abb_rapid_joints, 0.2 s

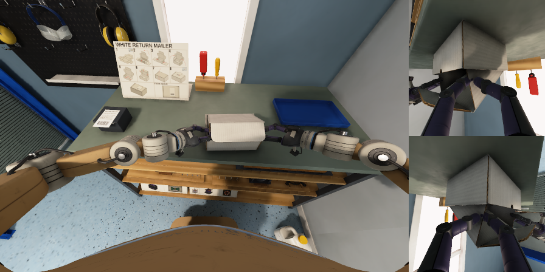R joints 14 58 -22 114 -35 -5 -33, 458 -232 107, 63 65 -43, -73 69 -1, 0, tips 0 -2 140, 0 13 150. L joints 50 29 -77 112 -10 -43 -26, 456 -14 107, 64 -64 -44, 71 70 1, 0, tips 0 2 141, 0 -13 150. Torso joints 519. Base. Head 0 52. Camera 94 -1 532, 62 0 -79, 0 -100 0
T_ROB_R: MoveAbsJ [14.1,57.7,-22.3,114.1,-34.5,-5.3,-33.0], vmax, fine, tool0;
T_ROB_R: g_MoveTo 0.0;
T_ROB_R: Set_thumb [0.0,-2.0,140.2];
T_ROB_R: Set_index [0.0,12.6,150.1];
T_ROB_L: MoveAbsJ [49.9,28.7,-76.7,112.2,-9.9,-43.2,-26.4], vmax, fine, tool0;
T_ROB_L: g_MoveTo 0.0;
T_ROB_L: Set_thumb [0.0,1.9,141.3];
T_ROB_L: Set_index [0.0,-13.0,150.0];
Set_torso [519.2];
Set_base [0.0,0.0,0.0];
Set_head [0.0,51.6];

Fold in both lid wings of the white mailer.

T_ROB_R: MoveAbsJ [15.8,57.2,-23.3,113.4,-36.4,-4.2,-33.0], vmax, fine, tool0;
T_ROB_R: Set_thumb [0.0,-14.1,144.7];
T_ROB_R: Set_index [0.0,10.0,143.5];
T_ROB_L: MoveAbsJ [50.8,28.2,-76.5,110.9,-12.6,-40.8,-25.0], vmax, fine, tool0;
T_ROB_L: Set_thumb [0.0,13.9,144.3];
T_ROB_L: Set_index [0.0,-10.5,143.4];
